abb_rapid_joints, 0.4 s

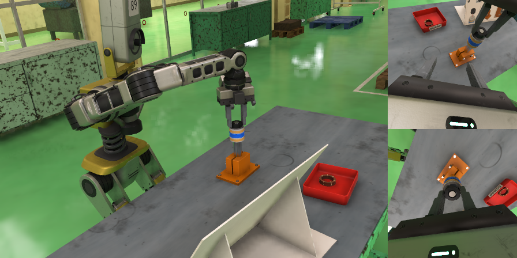R joints 113 -1 -99 61 -65 93 107, 476 49 194, 0 0 -100, 71 71 0, 37. L joints 65 75 -45 130 -92 62 13, 428 193 201, 56 -50 -66, -67 -74 0, 72. Torso joints 360. Base. Camera 990 -914 663, -53 74 -40, 83 55 -9
T_ROB_R: MoveAbsJ [113.3,-1.4,-98.9,61.4,-65.1,93.3,106.8], vmax, fine, tool0;
T_ROB_R: g_MoveTo 36.8;
T_ROB_L: MoveAbsJ [65.1,74.9,-45.0,130.4,-91.8,62.3,13.4], vmax, fine, tool0;
T_ROB_L: g_MoveTo 72.1;
Set_torso [359.9];
Set_base [0.0,0.0,0.0];

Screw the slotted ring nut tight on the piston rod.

T_ROB_R: MoveAbsJ [116.4,-2.0,-104.3,61.4,-59.7,90.4,154.7], vmax, fine, tool0;
T_ROB_R: g_MoveTo 1.3;
Set_base [-0.1,0.0,0.0];
